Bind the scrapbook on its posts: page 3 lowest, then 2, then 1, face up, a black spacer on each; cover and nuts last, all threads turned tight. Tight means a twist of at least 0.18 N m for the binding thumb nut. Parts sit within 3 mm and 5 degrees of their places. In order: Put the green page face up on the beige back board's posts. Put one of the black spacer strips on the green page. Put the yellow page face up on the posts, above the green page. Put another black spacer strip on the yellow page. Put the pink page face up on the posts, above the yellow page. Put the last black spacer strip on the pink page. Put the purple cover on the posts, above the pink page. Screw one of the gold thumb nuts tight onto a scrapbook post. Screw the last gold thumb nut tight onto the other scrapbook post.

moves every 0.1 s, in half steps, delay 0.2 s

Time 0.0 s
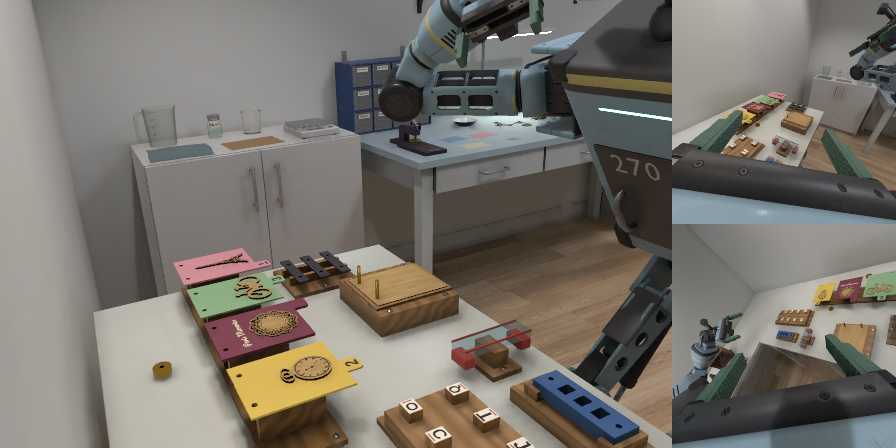C520 R560517477477547415419539544110e533545564 L585545377421514560561516577110e701564349

hold
B502503500
B508509500
B516517500
B523524500
B526529500
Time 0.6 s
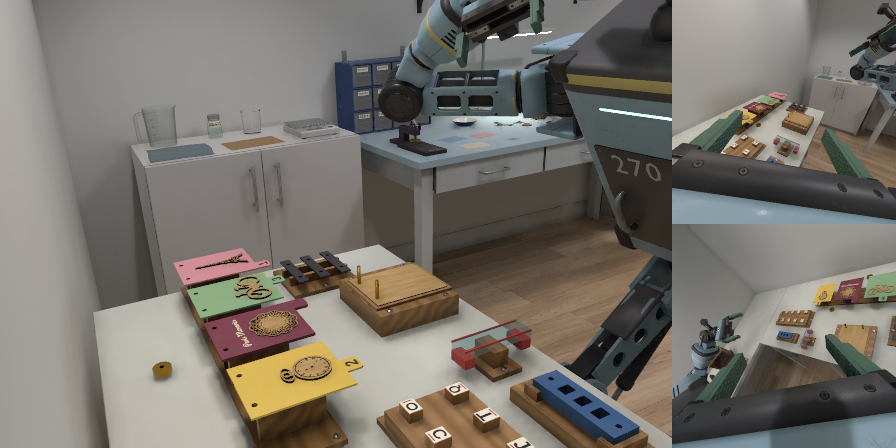C520 R559517475477547415419539543110e532545562 L584545375421514560561517577110e700564347

B527530500
B525528500
B520523500
B513515500
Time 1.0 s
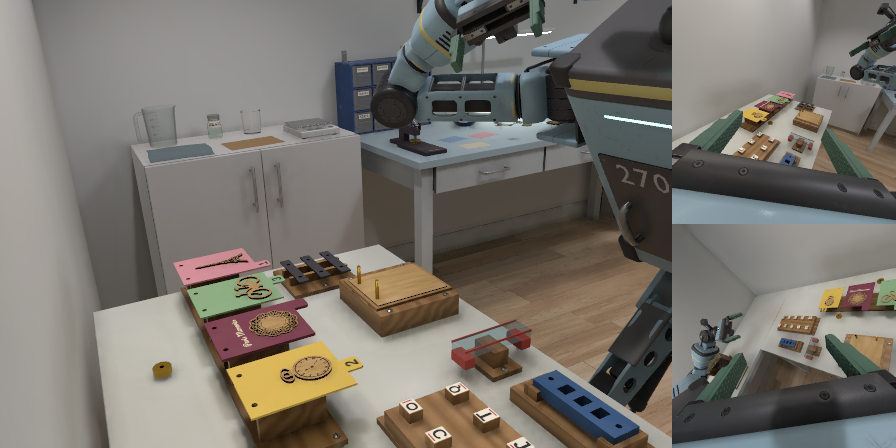C520 R554517458477547415419539544110e527545547 L579545358421514560561516577110e695564333

hold
hold
hold
hold
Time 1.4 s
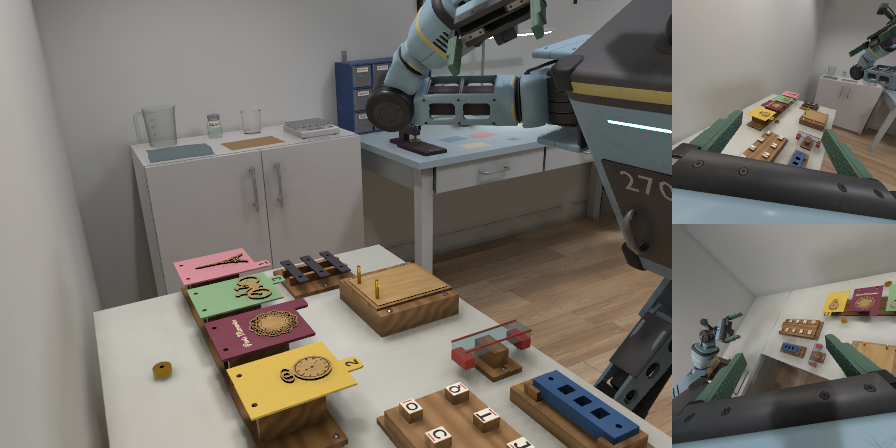C520 R552517451477547415419539544110e525545538 L577546351421514560561516577110e693564323

hold
hold
hold
hold
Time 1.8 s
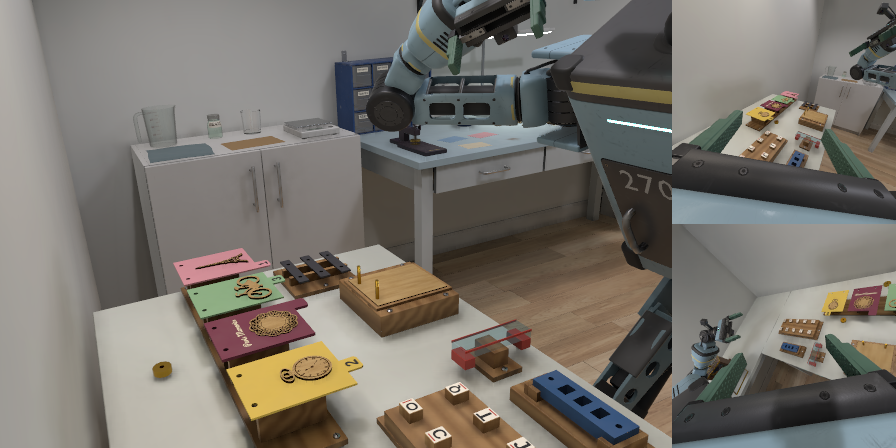C520 R552517452477547415419539544110e525545539 L577545351421514560561516577110e693563324

hold
R492508499504504499500
R482518497509508495500
R468530495515514492500
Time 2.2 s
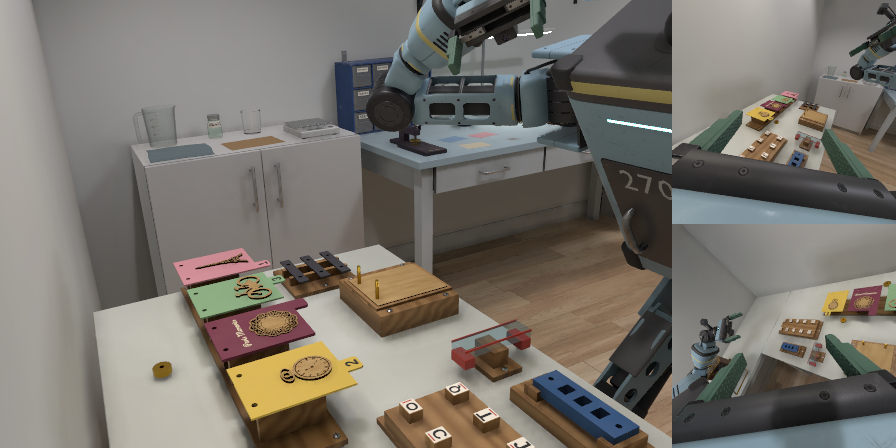C520 R552517452477547415419539544110e525545538 L577545352421514560561516577110e693564324

R459540493520520489500
R455546492524524490500
R452550494526524488500
R454550496526524488500e499480496
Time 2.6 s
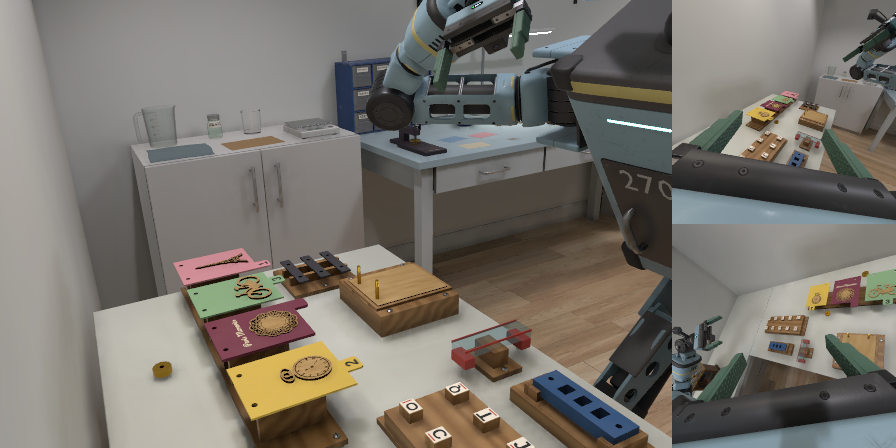C520 R545524451470559425427537558110e524544537 L577545352421514560561516577110e693564324

R456552497526524488500e500476502
R458552499526526488500e501468504
R460554499524524490500e503468505
R458558499521522495500e501482504
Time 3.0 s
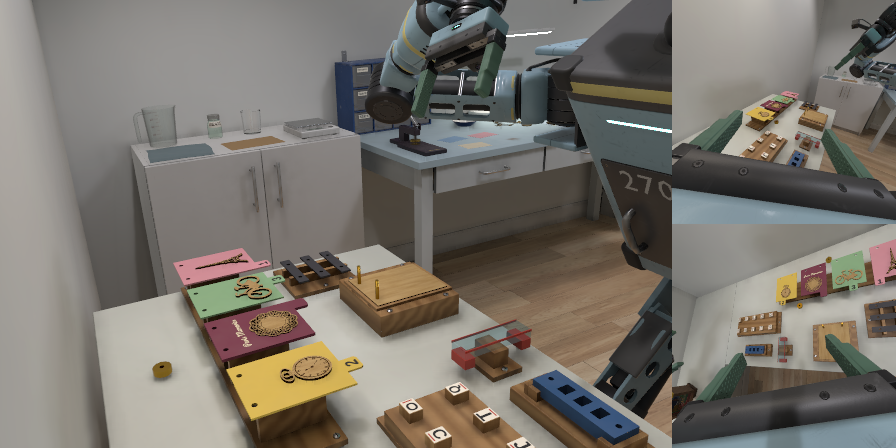C520 R535535450464575444442530576110e524540536 L577545352421514560561516577110e693564324

R454566498518518501500e499504496
R448576497510512512500e501528506
R444588497505506521500
R445592499502502527500
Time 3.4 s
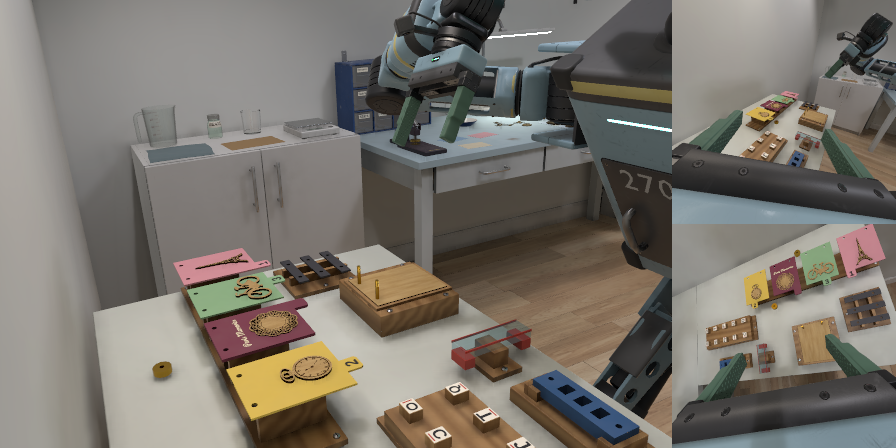C520 R525549449459582461456519588110e524537536 L577545352421514560561516577110e693563324

R449596502501502529500
R451596502501502529500
R455596503502502527500
R459592503502502525500e515548517
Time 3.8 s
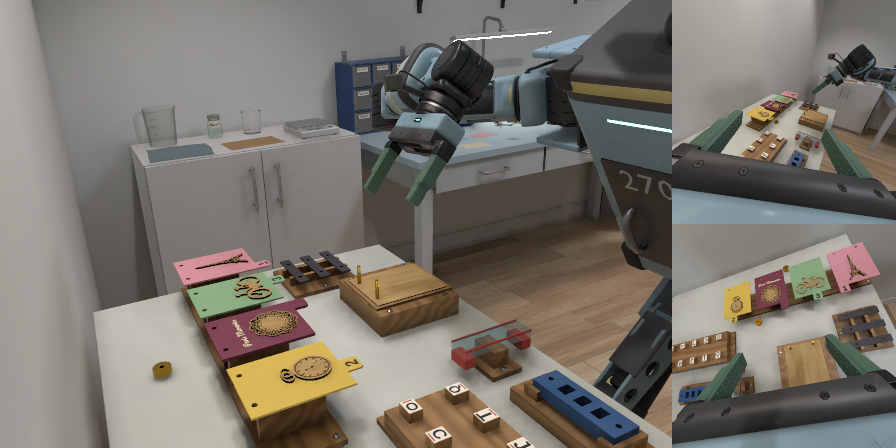C520 R513569449443574464455509589110e526548540 L577545352421514560561516577110e693564324

R465586502500502522500e514542512
R480568501500502514500
R492550501
R498526500
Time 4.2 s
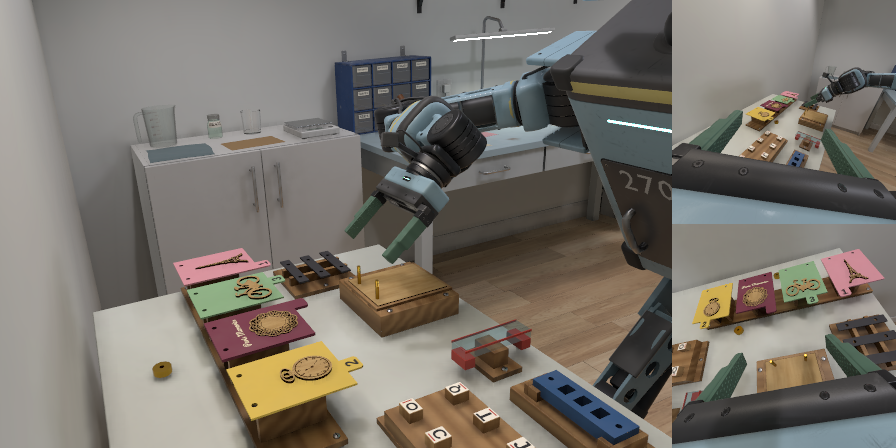C520 R505588449431564466456501590110e529559544 L577545352421514560561516577110e693564324

hold
hold
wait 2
R488488498
R473480493
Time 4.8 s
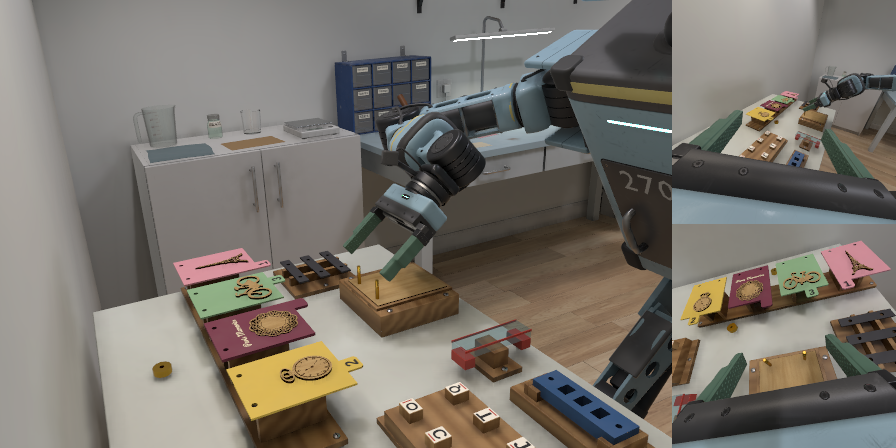C520 R504592449430563466456500590110e530562544 L577545352421514560561516577110e693564324

R443486487
R418498480
R400504477e489490480
R396504477e488490476
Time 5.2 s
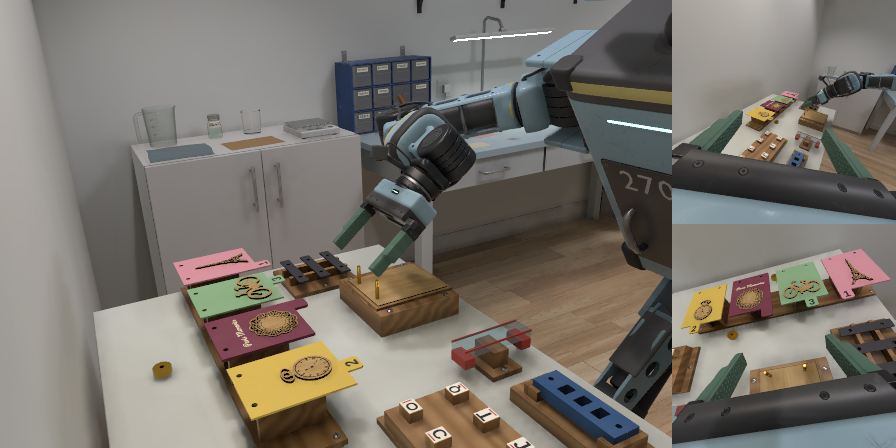C520 R498590448430563466456500590110e529561543 L577545352421514560561516577110e693564324

R394504476e487494467
R394504476e486498461
R392504476e484498453
R392504476e484496449
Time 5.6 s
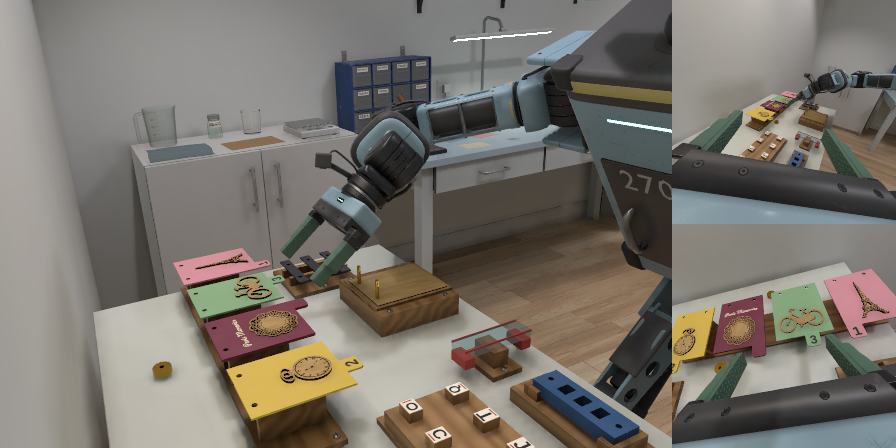C520 R476590443430563466456500590110e527559538 L577545352421514560561516577110e693563324

R396504477e484494440
R406504478
R428504484500502500500
R449502490
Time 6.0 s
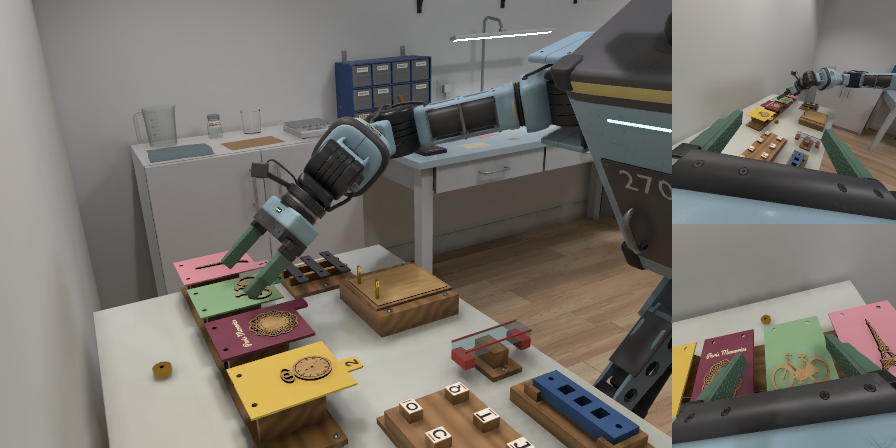C520 R454591438430563466456500590110e523559527 L577545352421514560561516577110e693563324

R475500494
R492498497500500502500
hold
hold
